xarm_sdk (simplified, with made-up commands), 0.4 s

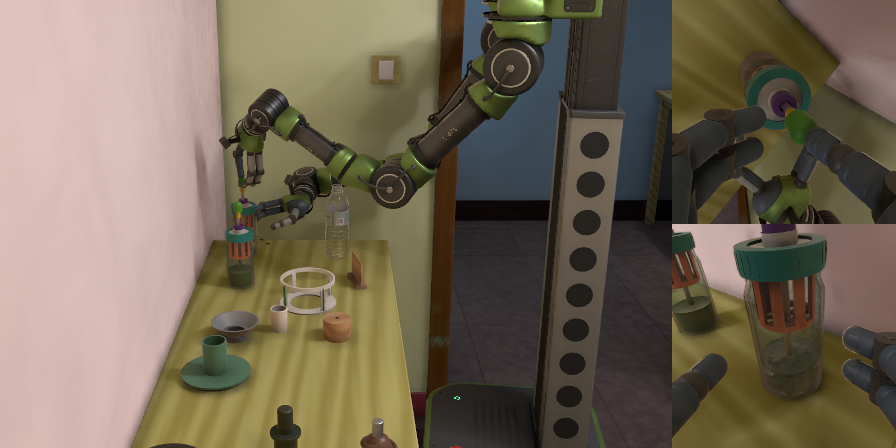R 683 -29 77, 61 77 -20, 79 -62 0, 75, tips 0 -46 145, 12 45 147, -12 46 146. L 714 33 215, 18 -19 -97, 64 -72 26, 25, tips 0 22 145, 12 -20 146, -12 -20 147. Camera 204 2053 823, 13 -93 -33, -99 -14 0
right.set_servo_cartesian([682.9, -29.4, 77.0, 179.2, -78.2, 52.6])
right.set_gripper_position(503)
right.move_thumb(0.0, -46.1, 145.4)
right.move_index(11.5, 45.4, 146.5)
right.move_middle(-11.5, 45.6, 146.3)
left.set_servo_cartesian([713.8, 32.6, 215.3, 164.9, -0.6, 41.7])
left.set_gripper_position(169)
left.move_thumb(0.0, 22.1, 144.8)
left.move_index(11.5, -19.9, 146.5)
left.move_middle(-11.5, -20.3, 146.8)

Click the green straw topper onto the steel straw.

right.set_servo_cartesian([684.4, -29.0, 76.0, 179.8, -78.1, 52.0])
right.set_gripper_position(506)
right.move_index(11.5, 46.2, 145.8)
right.move_middle(-11.5, 45.9, 145.7)
left.set_servo_cartesian([711.6, 34.8, 190.1, 168.0, 0.2, 41.8])
left.set_gripper_position(154)
left.move_thumb(0.0, 19.6, 147.5)
left.move_index(11.5, -20.1, 146.9)
left.move_middle(-11.5, -20.5, 146.8)
